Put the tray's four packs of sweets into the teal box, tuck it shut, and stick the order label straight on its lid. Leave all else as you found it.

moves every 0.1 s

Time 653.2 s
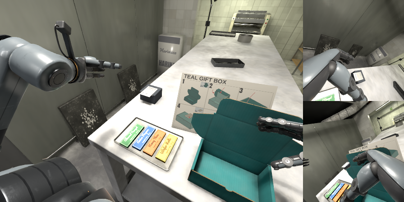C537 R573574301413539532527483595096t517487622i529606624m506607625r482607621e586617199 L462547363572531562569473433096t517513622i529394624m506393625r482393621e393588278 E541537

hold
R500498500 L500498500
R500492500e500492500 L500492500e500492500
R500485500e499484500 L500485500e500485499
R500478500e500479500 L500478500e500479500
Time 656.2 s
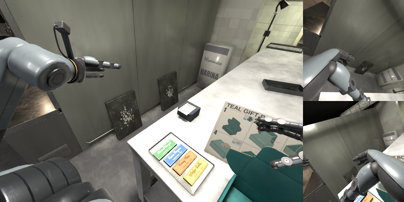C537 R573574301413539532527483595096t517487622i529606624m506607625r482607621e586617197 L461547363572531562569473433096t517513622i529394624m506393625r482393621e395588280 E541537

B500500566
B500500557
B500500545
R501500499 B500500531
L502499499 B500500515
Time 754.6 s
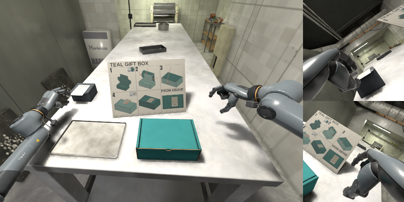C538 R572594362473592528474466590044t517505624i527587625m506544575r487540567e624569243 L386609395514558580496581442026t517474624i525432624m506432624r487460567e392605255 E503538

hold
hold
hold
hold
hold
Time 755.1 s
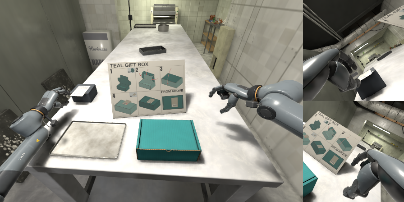C538 R572594363474592528474465590044t517505624i527587625m506544575r487540567e625569245 L386608395514557581496582443026t517474624i525432624m506432624r487460567e392605257 E503538

hold
hold
hold
hold
hold
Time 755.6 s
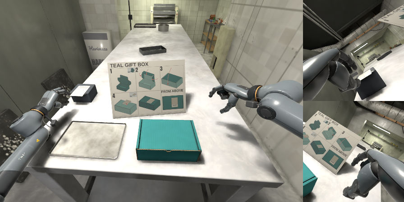C538 R572594363474592528474465590044t517505624i527587625m506544575r487540567e625569245 L386608395514557581496582443026t517474624i525432624m506432624r487460567e392605257 E503538

L501505507
L501509514
L502513521
L502516526
L503514526
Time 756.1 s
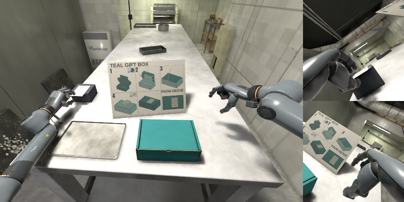C538 R572594363474592528474465590044t517505624i527587625m506544575r487540567e625569244 L387614404514557581496582442026t517474624i525432624m506432624r487460567e397606266 E503538

L502510523
L502505519
L501502516
L500500512
L500500509
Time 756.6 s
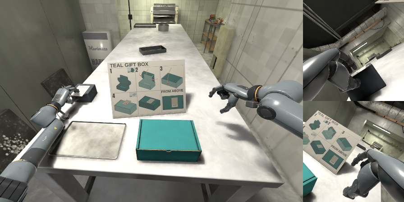C538 R572594362474592528474465590044t517505624i527587625m506544575r487540567e625569244 L388617414514558581496582442026t517474624i525432624m506432624r487460567e403602278 E503538

hold
hold
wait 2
L500500500
hold
Lt500495500i500504500m500505500
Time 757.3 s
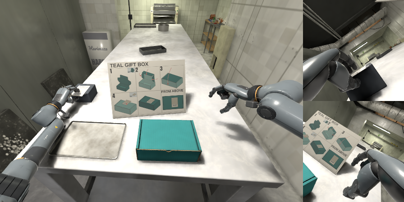C538 R572594362474592528474465590044t517505624i527587625m506544575r487540567e625569244 L388617415514558581496582442026t517474624i525432624m506432624r487460567e404602279 E503538

hold
Lt500495500i500504500m500505500
Lt500496500i500504500m500505500
Lt500496500i500504500m500505500
Lt500496500i500505500m500505500
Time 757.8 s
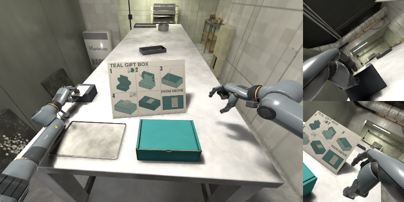C538 R572594362474592528474465590044t517505624i527587625m506544575r487540567e625569244 L388617415514558581496582442012t517467624i525438625m506440625r487460567e404602279 E503538

Lt500496500i500505500m500505500
Lt500496500i500505500m500500499
Lt500495500i500505500m500500499
Lt500495500i500505500
Lt500498499i500502499
